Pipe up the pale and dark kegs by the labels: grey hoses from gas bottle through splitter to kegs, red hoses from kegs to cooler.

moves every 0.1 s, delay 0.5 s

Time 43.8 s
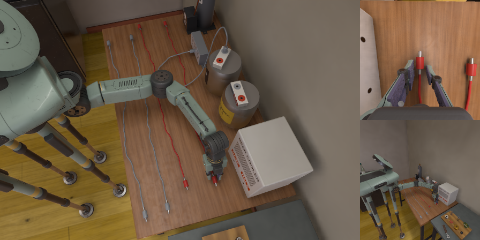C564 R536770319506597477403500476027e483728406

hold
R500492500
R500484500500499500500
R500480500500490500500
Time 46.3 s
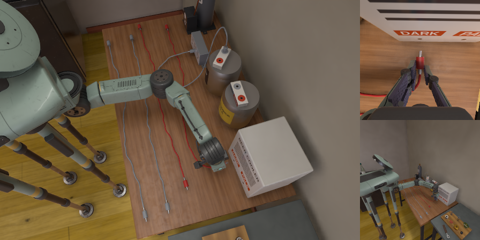C564 R541763328522597507529500404018e484721401

R513500504
R513499504
R512500504
R511500504
R509500503500499499500
R509500504500499498500
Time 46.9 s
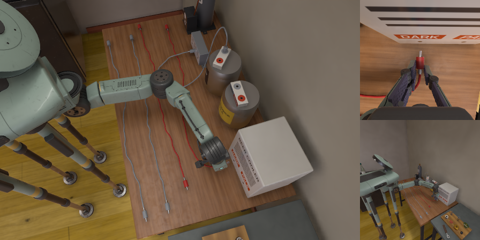C564 R543764329522597507529500404018e484720401

R511500505501499497500
R511500506501499497500
R513500507501499496500
R514501508501499495500
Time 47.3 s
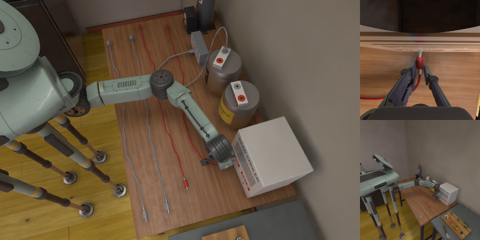C564 R548763330522597507529500404018e484719400

R511501507
R511501506
R508500504500499498500
R504500502500500499500
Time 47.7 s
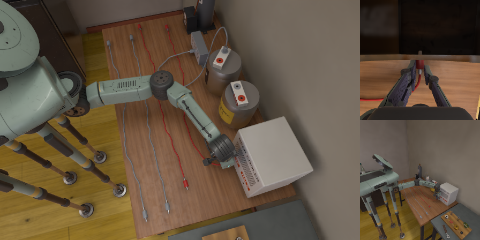C564 R550763331522597507530500405018e484720399

R501500500500500500500
R499500499500500500500
hold
hold
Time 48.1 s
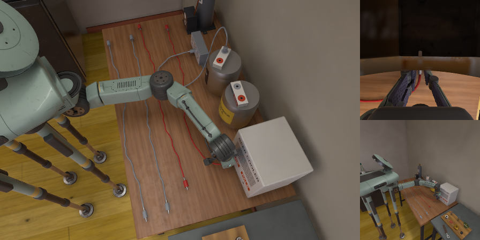C564 R551763331523597507530500404018e484720399

hold
R499500499
R499500499500501501518
hold
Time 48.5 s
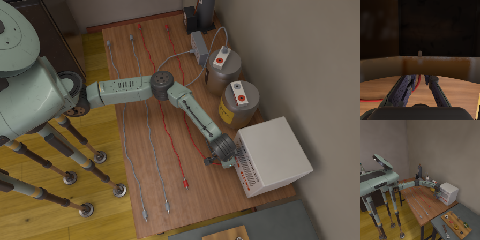C564 R551763331523597507530500404018e484720399

hold
hold
hold
hold
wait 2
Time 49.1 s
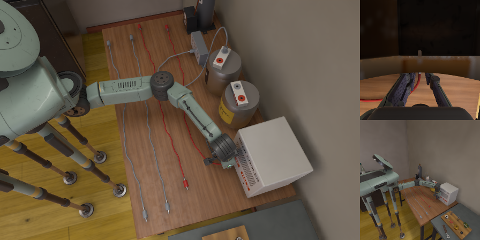C564 R551763331522597507529500404025e484720399

R499496500e499494502
R497489499
R494478501
R491470503
R487464514
R481463528e492480529
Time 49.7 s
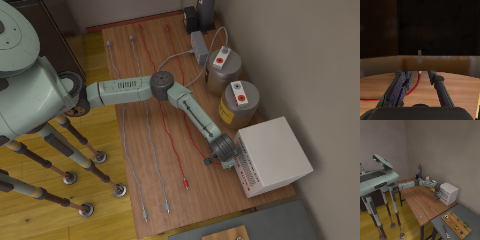C564 R550763331522597507529500404036e484720398

R477464543e484472546
R475468551e476464553
R474472556e472469554
R474475558e470481552
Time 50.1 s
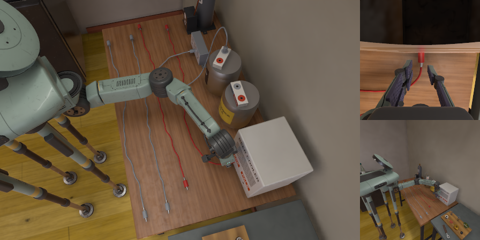C564 R548753332522597506529500404036e484715400

R475479559e469490549
R475481562e463488549
R475483562500499501500e458484546
R476485562500498501500e456489543
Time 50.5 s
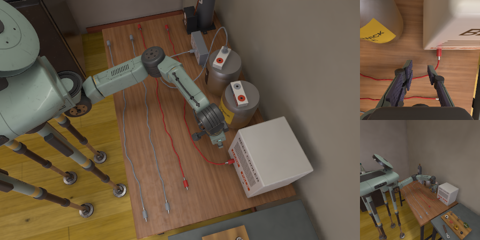C564 R538739350523597506529500404036e478704417

R477488563500495501500e458497539
R478490563500491501500e460502534
R478492565499486501500e459501530
R477494565499482502500e458499526
